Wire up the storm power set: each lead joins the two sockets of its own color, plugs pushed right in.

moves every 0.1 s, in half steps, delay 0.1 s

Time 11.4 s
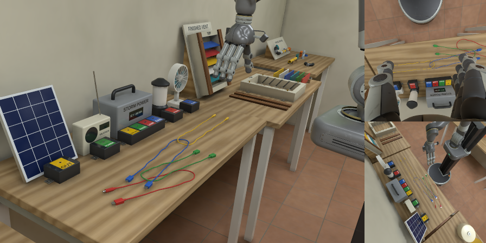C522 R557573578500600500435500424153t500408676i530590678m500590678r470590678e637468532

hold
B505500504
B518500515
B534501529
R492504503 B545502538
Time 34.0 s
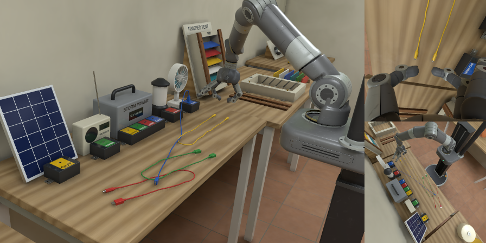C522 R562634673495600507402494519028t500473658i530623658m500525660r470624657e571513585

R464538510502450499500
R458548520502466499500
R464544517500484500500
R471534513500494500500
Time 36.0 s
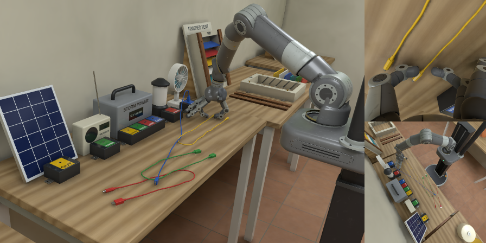C522 R549658674495600507401495491025t500475657i530623658m500523660r470624657e565528592

Rm500495500
Rt500502501m500495500
Rt500503501m500495500
Rt500503501m500495500
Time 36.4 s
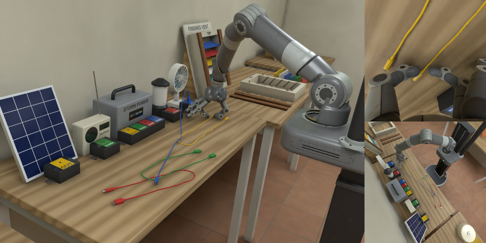C522 R549658674495600507401495491019t500476657i530623658m500518660r470624657e565528592

Rt500504501m500495500
Rm500495500
Rt500504501m500495500
Rt500504501m500495500
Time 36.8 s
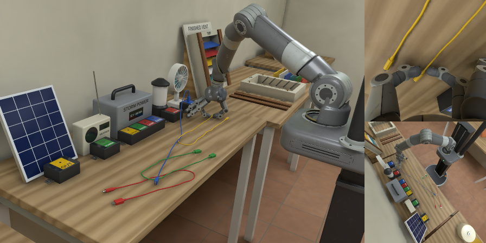C522 R549658674495600507401495491009t500480657i530623658m500511660r470624657e565528592

Rt500504501m500495500
Rt500504501m500495500
Rt500504501m500495500
Rt500499501m500495500
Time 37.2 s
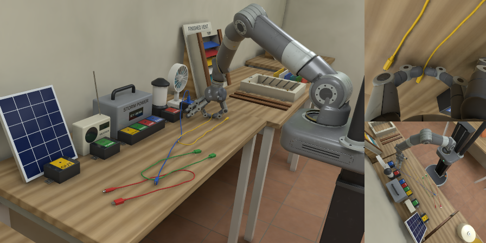C522 R549658674494600507401495491000t500484657i530623658m500507660r470624657e565528592

Rt500502499i500500499m500495497r500498501
Rt500503499i500498502m500494497r500494505
R502500499i500497503r500494505
R499492498i500498502
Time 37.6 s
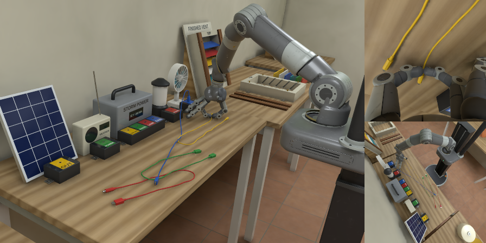C522 R549658674494600507401495491000t500484657i530620661m500506660r470621659e565528592

R500480500r500495504
R500474500t500504499i500497502r500493505
R500482500i500496503r500492506
Ri500496503m500495497r500492505
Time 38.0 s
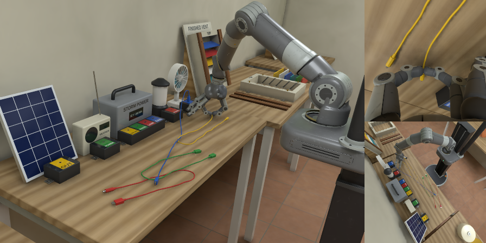C522 R549654673494600507401495491000t500484658i530615666m500505660r470613666e566525591

Ri500498501m500494497r500492505
Rr500492505
R502498499i500501499r500494504
R510490488500504500500r500495503
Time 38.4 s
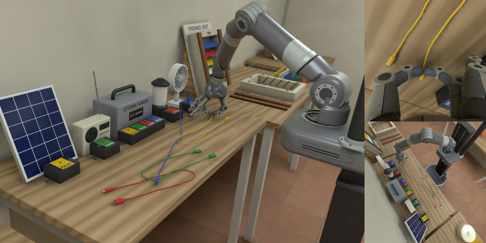C522 R549654673494600507401495491000t500484659i530608670m500505661r470605671e566525591

R520480474500510500500
R527480465500528500500
R531490461500550500500
R528498463500564500500e474494455
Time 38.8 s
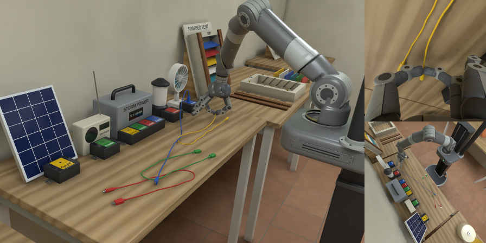C522 R553650668495600508400494507000t500484659i530607671m500505661r470602673e567520587

R524500464500568500500i500506496r500502499e467504454
R523500467499568498500r500504498e468508458
R524500469499568498500i500507495r500505497e470512461
R526500468500568500500i500505496r500506497e472512460
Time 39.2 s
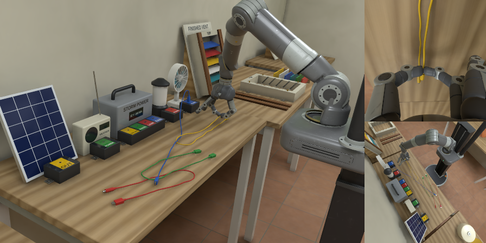C522 R559650660500600509417494555000t500484659i530612668m500505661r470604672e561519577

R528502463500566500500i500504497r500505497e473512462
R529514462500552500500i500504497r500504497e478512471
R529528462500532500500r500503498e484512483
R522536473499514498500
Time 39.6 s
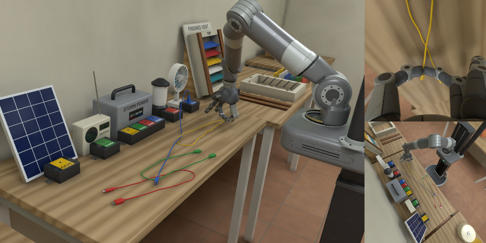C522 R566653651503600509450494586000t500484659i530616665m500505661r470610668e555522569

R511534487
R504522498500500500500t500503498i500502498m500497497r500502498
R502510499t500498499i500505496m500505499r500507495
Rt500494500m500513500r500512491
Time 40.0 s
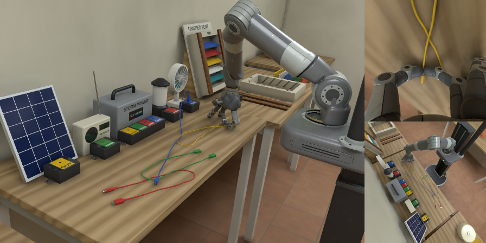C522 R568658649504600509452494587000t500485658i530616664m500506660r470613666e554524570

Rt500492501m500514501r500511491
Rt500491502i500505496m500512501
Rt500492502i500504496m500508500r500502498
Rt500493502m500506500
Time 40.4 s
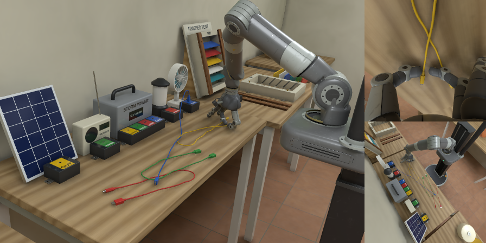C522 R568658649504600509452494587016t500480656i530621660m500519660r470621661e554524570

Rt500493502i500504496m500503500r500503497
R499502498t500494503i500503497m500499500r500505496
Ri500504496m500499500r500504497
Rt500502501i500503497m500496499r500503497
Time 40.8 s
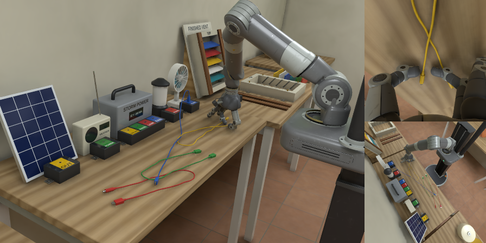C522 R568658650504600509452494587023t500476657i530620661m500522660r470622659e554524570

Rt500506499i500499500m500493496r500498502
Rt500508498i500496503m500490495r500493506
R500490500t500505499i500499501m500494497r500494505
R503468501500500500500t500498501i500501500m500502501r500499500
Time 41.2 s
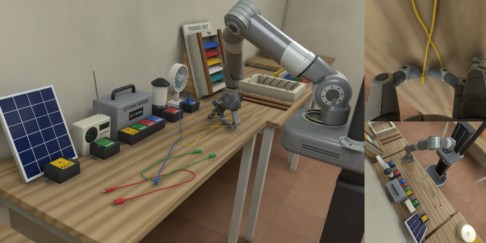C522 R568657649504600509452494587009t500482655i530614666m500514656r470618663e554524569

R517454507500508500500t500492502i500509492m500510504r500506495
R536452512500516500500t500491502i500509492m500511504
R542460516498520501500
R542472514498518501500
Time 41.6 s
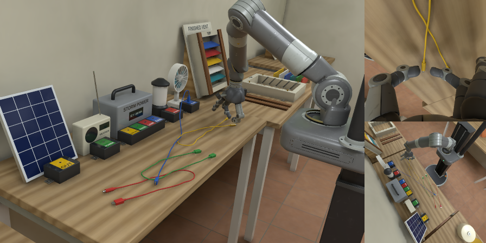C522 R574648651504600508461494592026t500475657i530623658m500523660r470624657e557518569

R528484510500510500500r500500499
R511494503499504498500
Rr500501499
Rr500505496
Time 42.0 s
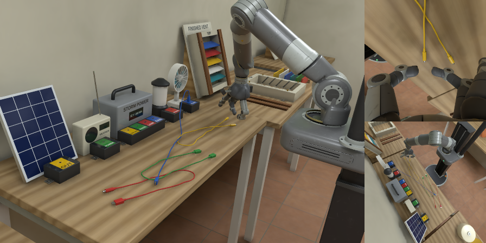C522 R578646653505600507465495594029t500473658i530624657m500524660r470621661e558518570

Rt500502500m500499500r500504496
R492512498500494500500t500503499i500500501m500496499r500502498
R477528494500486500500t500501500i500501500m500499500r500501499e490514498
R471542493500484500500t500504499i500498501m500494498r500499501e485522501
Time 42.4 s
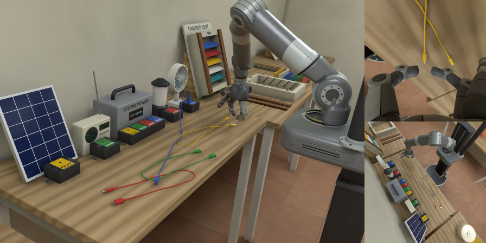C522 R576647652505600507462495593025t500474657i530625657m500523659r470624657e558518570

R475550491500488500500t500500501i500500499m500500501r500501500
R486544494501492502500i500501499m500501501
R495532498
R500518500
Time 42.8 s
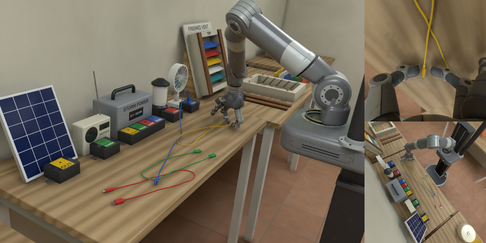C522 R572658651504600508455495589024t500475657i530625656m500522660r470625657e555524572

Rt500501500m500498500
Rt500504501m500495500
hold
Rm500495500
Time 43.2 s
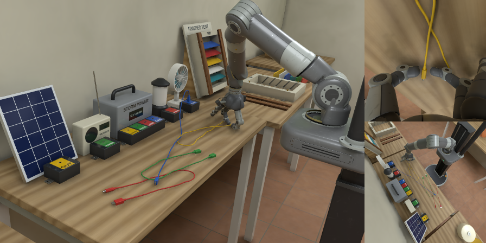C522 R572658651504600508455495589020t500477656i530625657m500520660r470624658e555524572

Rt500503501m500495500
Rm500495500
Rt500502501m500495500
Rt500503501m500495500
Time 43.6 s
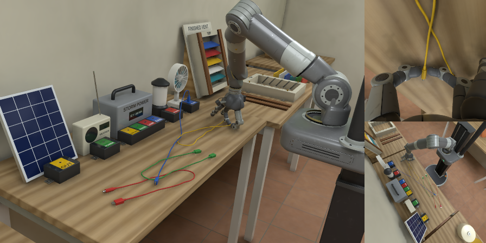C522 R572658651504600508455495589010t500480656i530625657m500514660r470624658e555524572

Rm500495500
Rt500500501m500500501
Rt500504498i500498502m500490494r500499501
Rt500514492i500493506m500477483r500496503
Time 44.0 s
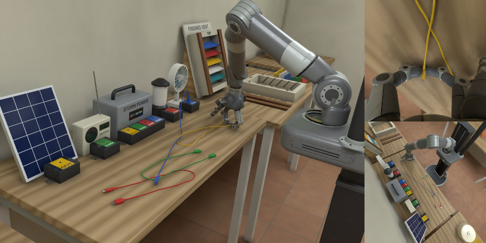C522 R572658651503600508455495589007t500481657i530625657m500511660r470624658e555524572

Rt500522486m500466472r500492506
R500500500i500492506r500492507
R500492500t500523486i500492506m500466473r500492506
R498484501i500492506r500492506
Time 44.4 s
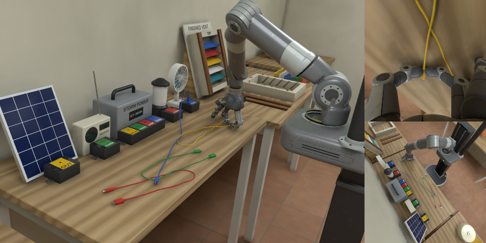C522 R572658651503600508455495589003t500484656i530616664m500509659r470616665e555524572

R500476500i500492505r500492505
R500470500i500492505m500465471r500492505
R500466500i500492505r500492505
R500466500i500492505r500492505
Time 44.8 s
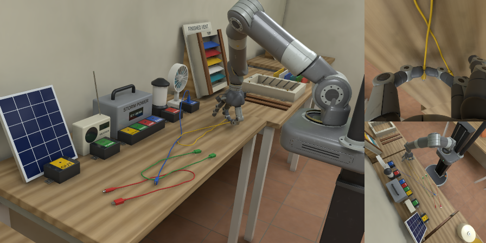C522 R571652651503600508455494589003t500484656i530607670m500510659r470607670e556521571

R500470500i500492505r500492504
R500480500i500493504
hold
Rr500496502
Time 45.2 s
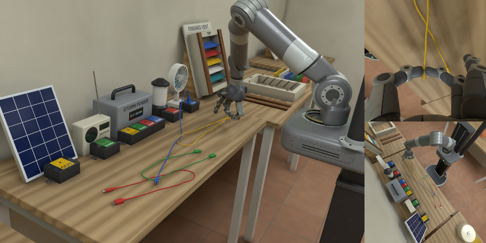C522 R572647651503600508455494589003t500484656i530598675m500510659r470598675e558517568

hold
hold
Re506494503
Re526476515
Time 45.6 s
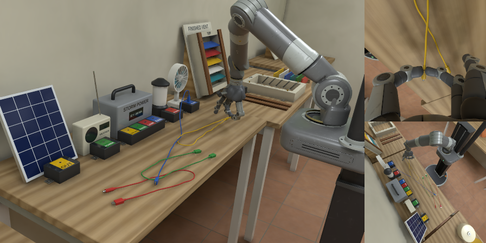C522 R571647651503600508455495589003t500484656i530598676m500510659r470595676e559517568

Re543464525
Re546464527
Re545468528
Re544470527
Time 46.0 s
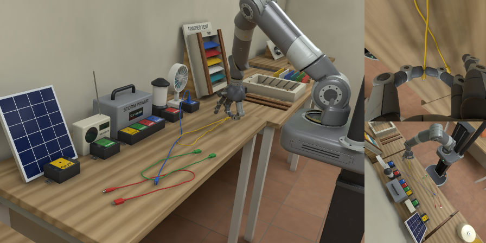C522 R572647651503600508455495589003t500484656i530597676m500510659r470595677e568509574

Re544474527
Re543478525
Re540482524
Re540484524
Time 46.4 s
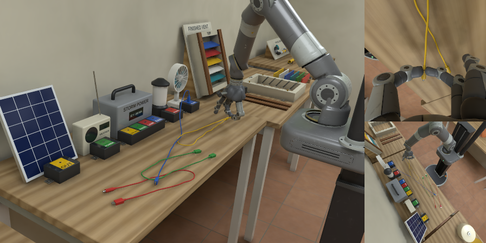C522 R572647651503600508455494589003t500484656i530597676m500510659r470595677e577505580

Re538486525
Re537486523
Re536490521
Re536492521
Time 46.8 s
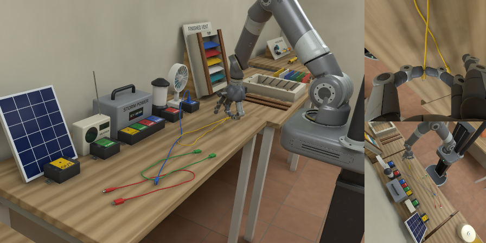C522 R572647651504600508455494589003t500484656i530597676m500510659r470595677e585502585

Re536492521
Re536494521
Re536496521
R499496498e534494518
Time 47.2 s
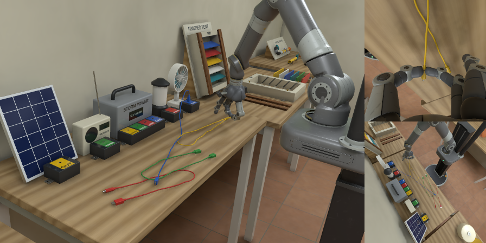C522 R572647651504600508455494589003t500484656i530597676m500510659r470595677e593500589

R490480490e523486497
R478458476e510476472
R466434462500502500500e507464449
R458418455499504498500e509460436
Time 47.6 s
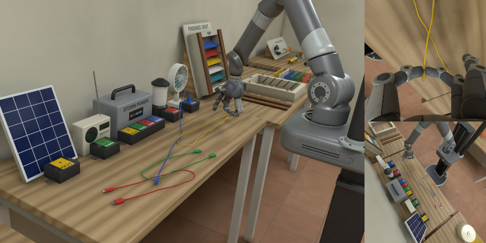C522 R567638646503600508456494589003t500484656i530597676m500510659r470595677e597495584

R451410447499508498500e512460430
R442410438500510500500
R434426422498512501500
R428448412496516505500
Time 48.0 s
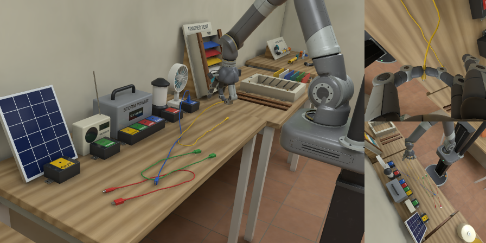C522 R555620632504600508462494592003t500484656i530597676m500510659r470595677e600487568

R426472404494518510500
R426488399492518515500
R425496397493520522500
R426498399494522526500
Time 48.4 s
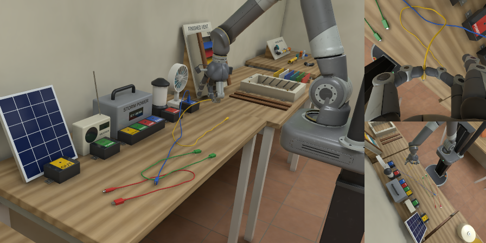C522 R538616610494600505477494597003t500484656i530597676m500510659r470595677e601483559

R428500398493524529500
R431498401493524533500
R431498401495522537500
R432500402497524540500
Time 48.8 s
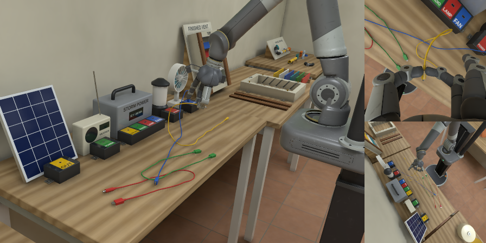C522 R522615588471596503495495600003t500484656i530597676m500510659r470595677e605481552

R432500402499524541500
R432500402502524542500
R434500406503522544500
R438500409504522541500e469508494
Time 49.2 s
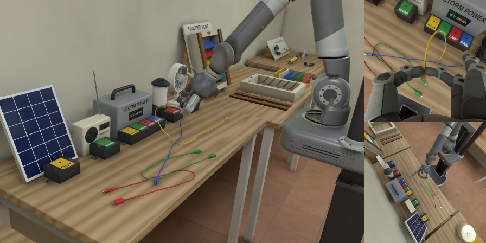C522 R507616567445583511515496599003t500484656i530597676m500510659r470595677e605481548

R437498411506520540500e448514483
R434500406508520541500e427524478
R437502411512520539500
R439502415513518536500
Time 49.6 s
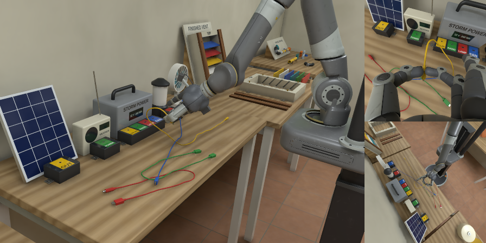C522 R493615548427563526531497595003t500484656i530597676m500510659r470595677e591485543

R437502411513516536500
R433502404514516538500
R428502398515516537500
R427504396516514534500
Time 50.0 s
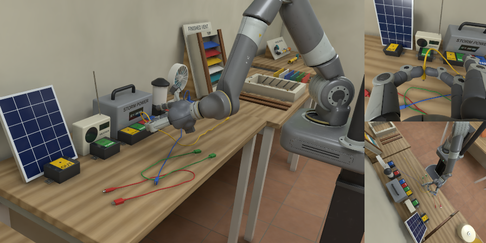C522 R478615528417539540543498590003t500484656i530597676m500510659r470595677e569499529

R425504397517512532500
R421502399516510530500
R413502406514506526500
R399502429512502523500e452598448
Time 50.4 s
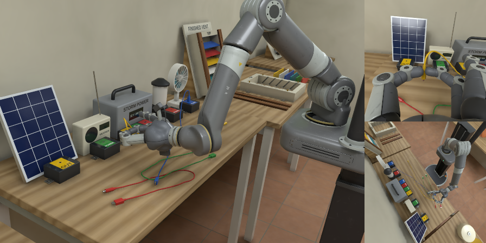C522 R463615508415519549550498587003t500484656i530597676m500510659r470595677e558515514

R384504457509500518500t500522484i500499500m500466472
R375508492507500512500
R376514514504498507500
R388530528i500498500
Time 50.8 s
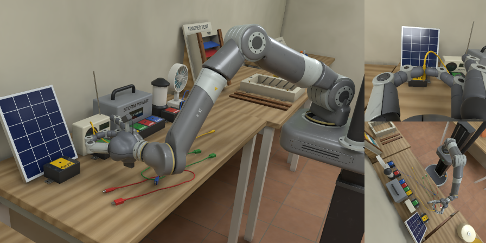C522 R434617501415505552552499585003t500484656i530596676m500510659r470595677e546540506

R405544535
R427552532
R444550530
R461542525
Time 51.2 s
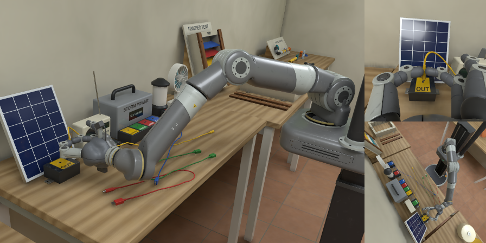C522 R419626506415505552552499586003t500484656i530594676m500510660r470595677e541554508

R475530520
R486514512
hold
hold
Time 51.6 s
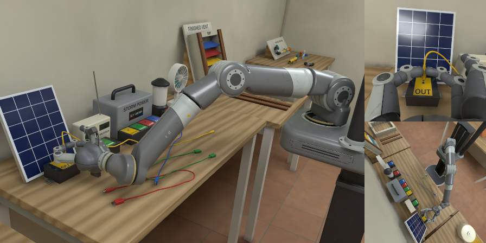C522 R414631509414505551551499586003t500484656i530594676m500510660r470595677e540563509

hold
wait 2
R499500503
hold
hold
